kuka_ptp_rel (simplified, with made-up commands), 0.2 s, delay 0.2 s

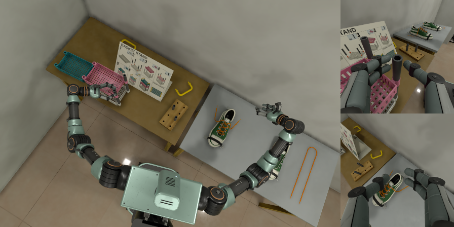R joints 48 48 79 71 -98 64, 625 -449 443, 54 40 -74, 51 -86 -10, 30, tips 0 -24 145, 12 23 147, -12 23 147. L joints 22 50 59 115 -90 0, 550 427 273, 38 -86 -34, -91 -41 -1, 25, tips 0 21 145, 12 -21 147, -12 -21 147. Torso joints 722. Base. Camera 95 75 1607, 29 -2 -96, 24 -97 9

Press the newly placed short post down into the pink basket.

R: PTP_REL {A1 -0.02, A2 0.03, A3 0.05, A4 0.04, A5 0.00, A6 0.03}
R: GRIP(30.0)
L: PTP_REL {A1 -0.74, A2 2.18, A3 3.33, A4 2.14, A5 0.82, A6 2.80}
L: GRIP(26.4)
